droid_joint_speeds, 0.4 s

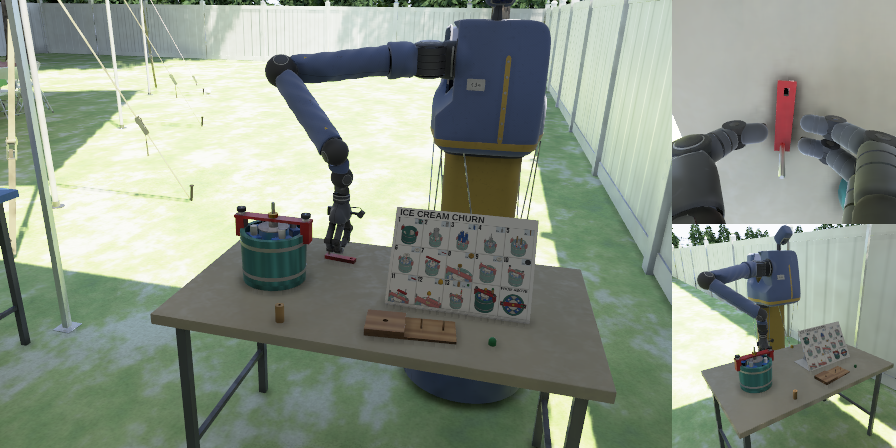R joints 85 68 -122 117 -58 -18 143, 524 -462 43, 0 -1 -100, 99 -15 0, 36, tips 0 -30 158, 15 28 160, -15 28 160. Torso joints 785. Base. Camera 2317 -8 822, -91 -24 -35, -26 97 1

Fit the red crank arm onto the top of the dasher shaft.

[-0.10, -0.03, 0.00, -0.09, 0.09, 0.01, -0.04, 0.76, 0.000, 0.000, 0.000, 0.000, 0.000, 0.000, 0.000, 0.000, 0.000, 0.000, 0.000, 0.000, 0.000]
